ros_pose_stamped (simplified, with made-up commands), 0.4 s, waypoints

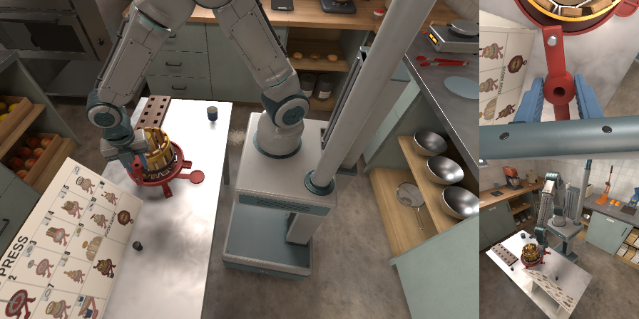R 465 205 253, 0 0 -100, -87 -49 0, 34. Base. Camera 101 567 840, 9 -60 -80, -99 -17 1
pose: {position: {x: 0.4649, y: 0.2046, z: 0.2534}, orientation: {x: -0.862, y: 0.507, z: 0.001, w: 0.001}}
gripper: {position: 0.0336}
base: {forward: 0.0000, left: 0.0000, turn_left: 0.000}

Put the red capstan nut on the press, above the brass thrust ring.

pose: {position: {x: 0.4905, y: 0.1157, z: 0.2934}, orientation: {x: -0.813, y: 0.582, z: 0.002, w: 0.001}}
gripper: {position: 0.0005}
